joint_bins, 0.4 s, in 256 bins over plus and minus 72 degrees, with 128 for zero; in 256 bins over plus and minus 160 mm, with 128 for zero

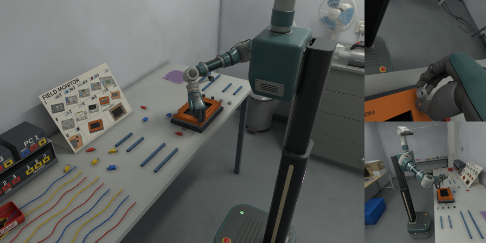R joints 52 38 -79 95 96 -76 -87, 385 -43 868, 0 0 -100, -72 69 -1, 12, tips 13 32 124, 24 61 126, 6 58 125, -10 41 59, -21 41 54. Torso joints 801. Base. Camera -195 1072 1715, 43 -70 -57, -86 -51 -2

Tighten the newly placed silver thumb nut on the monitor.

109 146 138 154 88 171 214 1 128 129 128 128 127 128 128 128 128 128 129 127 128 128 127 129 128 128 128
